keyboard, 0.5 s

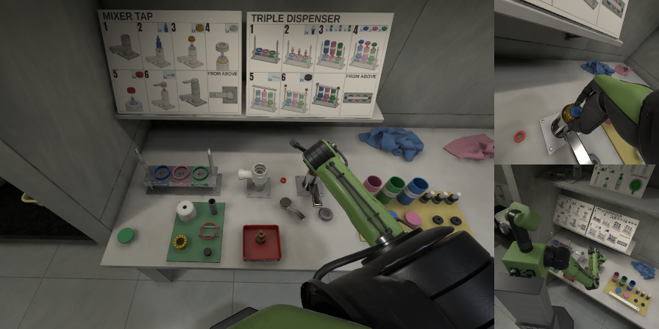R 240 667 486, -9 99 11, 76 0 65, 18, tips 15 25 124, 16 71 126, 6 45 63, -10 43 56. Base. Head -25 53. Camera 787, 0 80 60, 100 0 0

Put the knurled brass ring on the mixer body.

> a1 w1 k9 q17 l10 z9 thumb -2 -19 3 index -1 19 3 middle 0 -1 3 ring 0 -1 3
